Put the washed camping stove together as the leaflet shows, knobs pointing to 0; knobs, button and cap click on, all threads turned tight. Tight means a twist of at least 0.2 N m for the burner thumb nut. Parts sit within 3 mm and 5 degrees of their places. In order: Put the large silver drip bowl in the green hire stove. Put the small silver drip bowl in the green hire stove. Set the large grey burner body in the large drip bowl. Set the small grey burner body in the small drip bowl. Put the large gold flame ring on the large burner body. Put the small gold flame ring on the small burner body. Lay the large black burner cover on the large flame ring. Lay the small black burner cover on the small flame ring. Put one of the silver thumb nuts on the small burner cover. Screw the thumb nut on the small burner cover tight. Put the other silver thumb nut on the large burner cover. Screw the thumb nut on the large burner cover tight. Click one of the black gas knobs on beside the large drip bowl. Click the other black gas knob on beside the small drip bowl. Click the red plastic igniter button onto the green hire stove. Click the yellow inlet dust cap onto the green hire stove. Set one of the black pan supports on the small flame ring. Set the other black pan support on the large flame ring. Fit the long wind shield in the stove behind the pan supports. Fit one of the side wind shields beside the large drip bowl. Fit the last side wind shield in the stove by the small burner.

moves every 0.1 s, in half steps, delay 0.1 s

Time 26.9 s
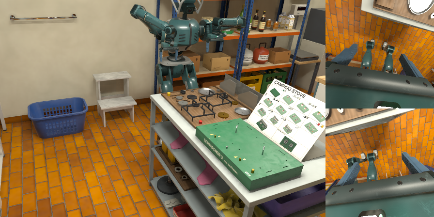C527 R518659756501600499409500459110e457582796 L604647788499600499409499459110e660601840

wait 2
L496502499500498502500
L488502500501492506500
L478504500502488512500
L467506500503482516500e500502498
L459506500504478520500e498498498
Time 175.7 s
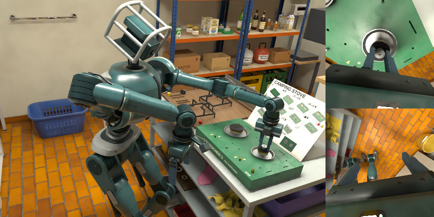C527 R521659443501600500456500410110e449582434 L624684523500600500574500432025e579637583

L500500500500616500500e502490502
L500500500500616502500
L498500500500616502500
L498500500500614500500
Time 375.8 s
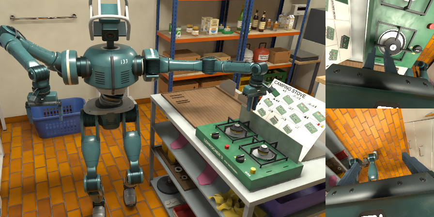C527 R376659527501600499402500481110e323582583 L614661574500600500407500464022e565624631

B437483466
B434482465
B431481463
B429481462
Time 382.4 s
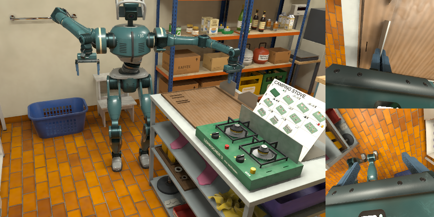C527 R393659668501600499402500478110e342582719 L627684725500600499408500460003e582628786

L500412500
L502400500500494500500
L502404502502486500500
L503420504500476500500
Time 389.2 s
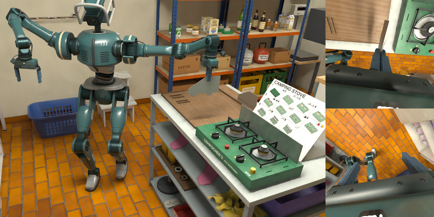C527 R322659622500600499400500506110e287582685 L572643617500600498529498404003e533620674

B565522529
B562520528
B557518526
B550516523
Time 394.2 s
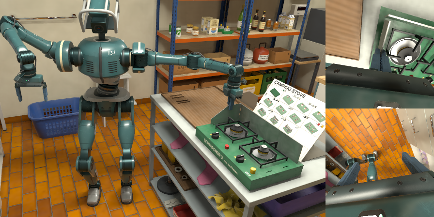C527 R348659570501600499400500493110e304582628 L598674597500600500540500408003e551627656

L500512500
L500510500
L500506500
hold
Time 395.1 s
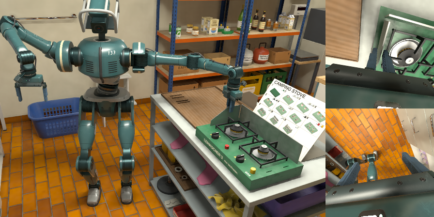C527 R348659570501600499400500493110e304582628 L598676597500600500540500408022e551628656

hold
hold
L500488500
L500466500
L498450498500504500500
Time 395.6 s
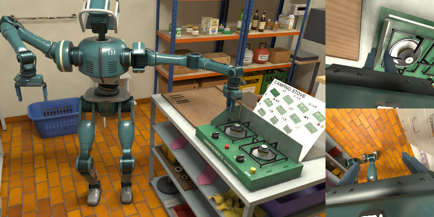C527 R348659570501600499400500493110e304582628 L598673597500600500540500408022e551627655

L495446495500512500500
L494458491500522500500
L494478489502530500500
L492492489502536502500
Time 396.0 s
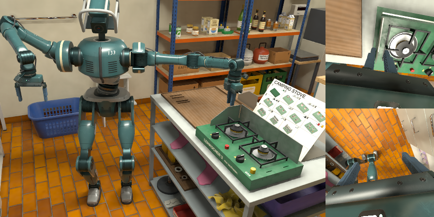C527 R347659570501600499400500493110e304582628 L597665595500600500527500404022e551626653

L491496487500538502500
L491496485500538500500
L491496487500536500500
L489496488500538500500
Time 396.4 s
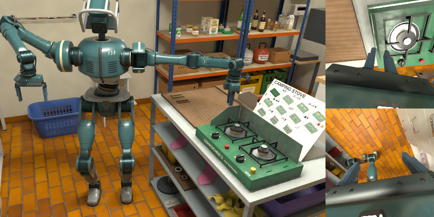C527 R348659570501600499400500493110e304582628 L595664593500600500500500400022e551626651

L489496488500538500500
L491498485500538500500
L491498485500536500500e497492493
L491496487500536500500
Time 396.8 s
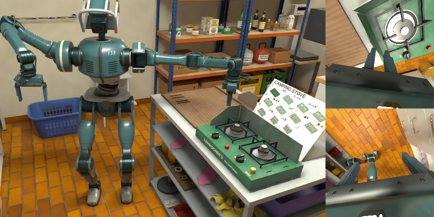C527 R348659570501600499400500493110e304582628 L593663590500600500473500404022e551625650

L491494487500536500500
L491496487500538500500
L491498487500538500500
L491496487500536500500
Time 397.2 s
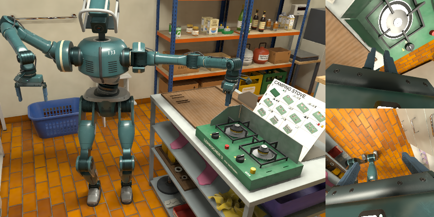C527 R348659570501600499400500493110e304582628 L592662587500600500448500415022e550624648

L492496489500532500500
L492498491500526500500
L495498493500520500500
L497498494500514500500
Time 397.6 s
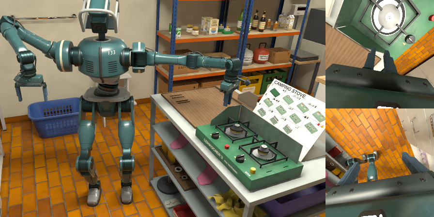C527 R348659570501600499400500493110e304582628 L590662585500600500432500427022e550624647

L499498496500510500500
L500500498500508500500
hold
hold
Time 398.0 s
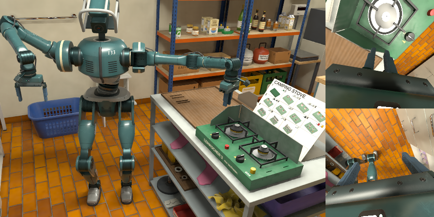C527 R348659570501600499400500493110e304582628 L590662585500600500428500431022e550624646

B499500500
B495498496
B488495489
B478492480
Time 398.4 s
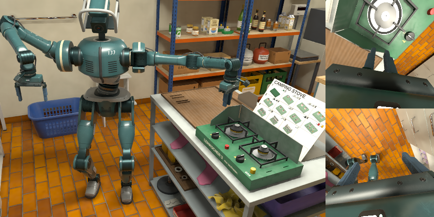C527 R346659573500600499400500495110e303582632 L588662584500600500427500432022e548624647

B469489472
B460486465
L498498502 B453483458
B446481452
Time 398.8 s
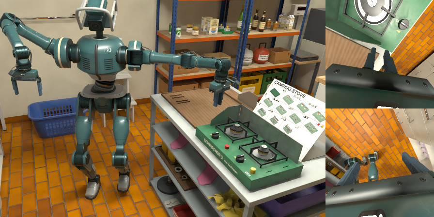C527 R330659595500600499400500504110e293582658 L572662583500600500421500439022e539624649

B440480447
B436479444
B433478441
B432478440
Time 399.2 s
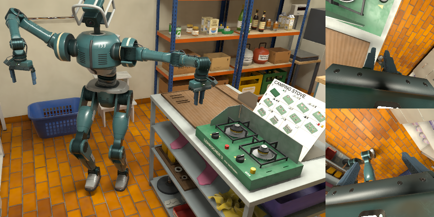C527 R309659637500600499402501520110e282582704 L546662586500600500412500453022e524624656

B432478440
B433478440
B435479442
B438480445
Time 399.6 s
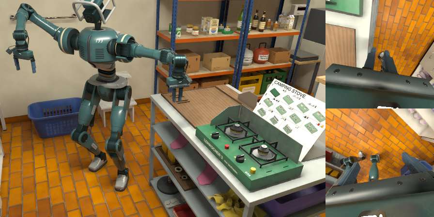C527 R294659683500600499407501537110e280582755 L518662592500600500405500469022e509624665

B443481450
B450483455
B457485461
B465487468
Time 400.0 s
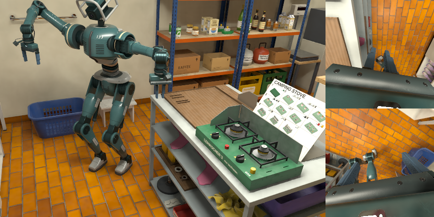C527 R288659721500600499413501549110e284582793 L499661601500600500402500482022e499624674

B473490476
B483494485
B492497493
B497501499
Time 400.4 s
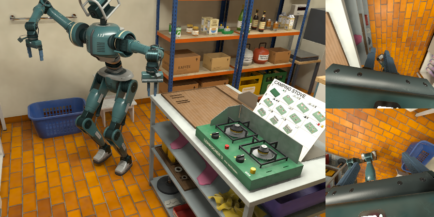C527 R287659736500600499415501553110e286582808 L492661605500600500401500487022e496624678

B497504502
B493508504
B489512506
B485516509
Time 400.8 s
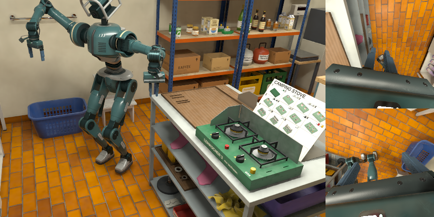C527 R291659735500600499415501552110e290582807 L497661606500600500401500486022e501624679

B482519511
B479523512
B476526513
B473529515
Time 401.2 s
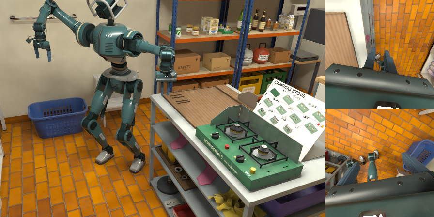C527 R305659733500600499413501550110e301582805 L515662612500600500402500482022e516624685

B471531517
B469533518
B468535519
B466537519
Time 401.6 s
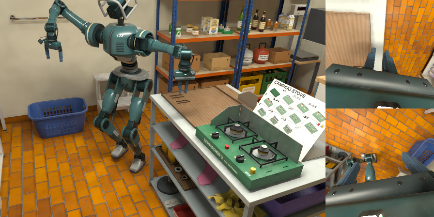C527 R326659732500600499411500545110e318582804 L542662621500600500403500477022e539624695

B465538520
B464539521
B463539521
B463540521
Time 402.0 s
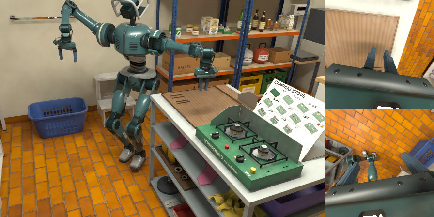C527 R350659731500600499408500540110e338582803 L573662634500600500404500471022e565624707

B463540521
B464539521
B465538520
B466537520
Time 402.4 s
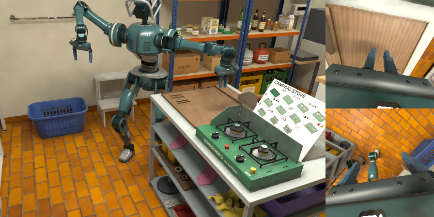C527 R375659733500600499406500534110e359582803 L603662649500600500406500466022e591624721

B468535519
B470533518
B472531516
B474528515
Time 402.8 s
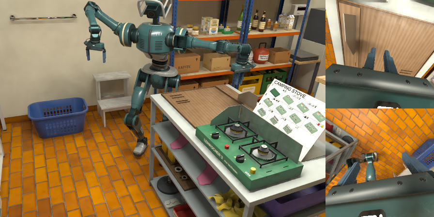C527 R397659735500600499404500529110e376582804 L628662663500600500408500461022e613624735

B477525513
B480522512
B483519510
B486515508
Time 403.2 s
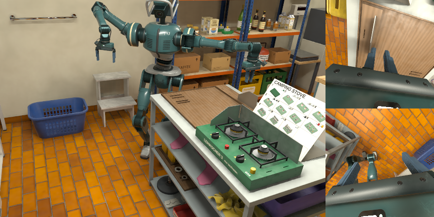C527 R411659737500600499403500526110e388582806 L645662674500600500409500458022e627624745

B489512506
B492508504
B496504502
hold
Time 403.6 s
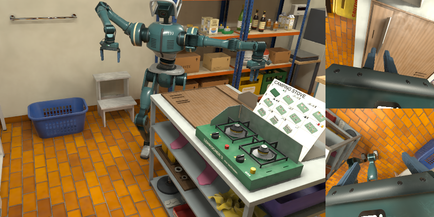C527 R416659738500600499403500524110e393582807 L651662678500600500410500456022e632624749

hold
hold
hold
L500504500
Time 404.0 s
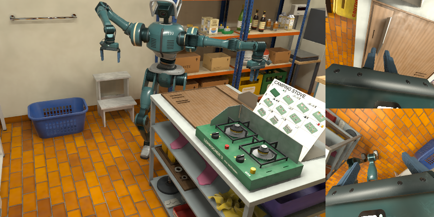C527 R416659738500600499403500524110e393582807 L651662678500600500410500456022e632624749

L497520496500502500500
L496538491
L495552487500504500500
L495556487
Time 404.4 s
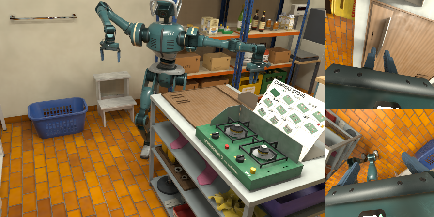C527 R416659738500600499403500524110e393582807 L650668676500600500409500458022e632626748

L496558489500504500500
L496554489
L498546492
L499538496498502500500
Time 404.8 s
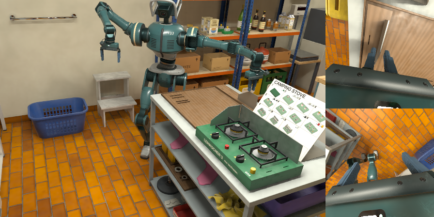C527 R416659738500600499403500524110e393582807 L649679674500600500409500459022e631629747

L500534500
L500530502
L500518500
hold
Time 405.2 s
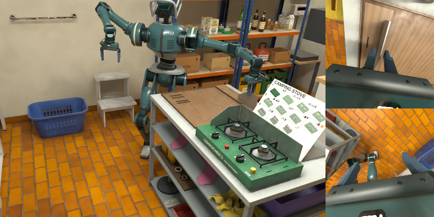C527 R416659738500600499403500524110e393582807 L650685674500600499408500460022e631630747

hold
hold
L500500500500500500478
hold
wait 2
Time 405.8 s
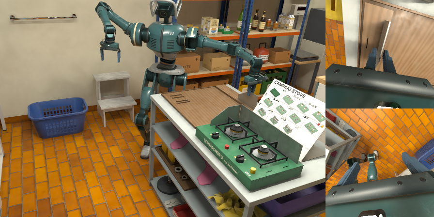C527 R416659738500600499403500524110e393582807 L649685674500600499408500460009e631630747

hold
hold
L500486502
L500462500
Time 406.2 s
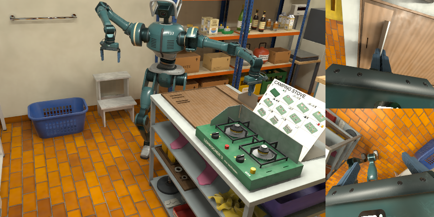C527 R416659738500600499403500524110e393582807 L649685674500600499408499460003e631630747

L500434500
L500408500
L495394497500498500500
L485390495500494500500
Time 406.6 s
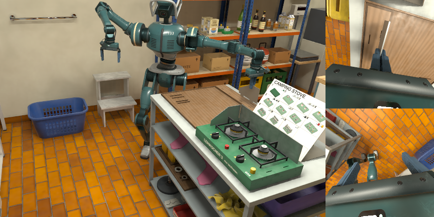C527 R416659738500600499403500524110e393582807 L649667674500600499408499460003e630626746

L463406487502486500500e479466476
L435426478502478500500e477472474
L412448468500470500500e476478470
L400468466500464500500
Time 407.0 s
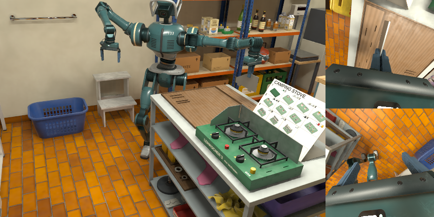C527 R416659738500600499403500524110e393582807 L637651670500600499415500447003e626621740

L395480465500462500500
L393484464500462500500
L393482464500462500500
L393482464500464500500
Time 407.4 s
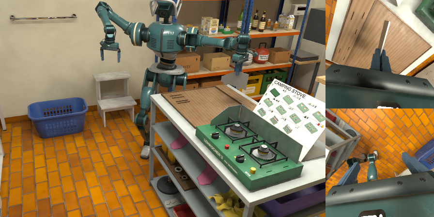C527 R416659738500600499403500524110e393581807 L615647662501600500433500426003e619619733

L397482465500464502500
L402482466500464502500
L417486471500470500500
L437488480498478500500e463484477
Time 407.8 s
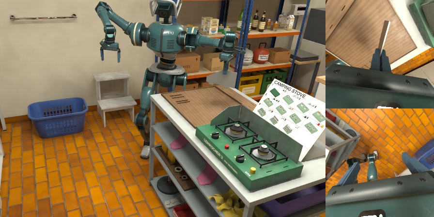C527 R416659738500600499403500524110e393581807 L595644655500600501453501412003e607617724

L461492487498486500500
L483496495
L496500499500498500500
hold
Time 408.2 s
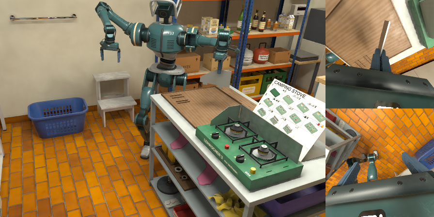C527 R416659738500600499403500524110e393582807 L590643654500600500459500409003e604616722

hold
L500498500 B501499499
B504496495
B507491490
B511486484
